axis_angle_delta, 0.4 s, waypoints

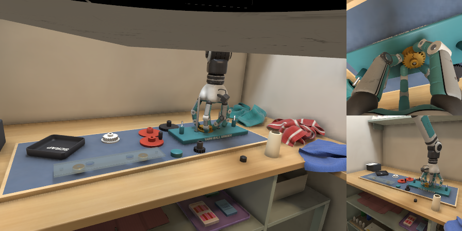R 709 -20 48, 0 0 -100, 75 66 0, 33, tips 0 -14 148, 40 -13 148, 25 35 148, -10 13 147, -58 -19 147. Camera -28 181 289, 96 -8 -27, -7 -100 5

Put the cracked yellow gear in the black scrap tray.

position: 0.0 -0.1 1.2; rotation: -0.39 -0.91 -0.16 0.1; gripper: 1.5; thumb: 0.0 0.9 -0.5; index: -0.6 0.4 -0.2; middle: -0.2 -0.7 -0.1; ring: 0.1 -0.1 -0.1; little: 0.0 0.0 0.0
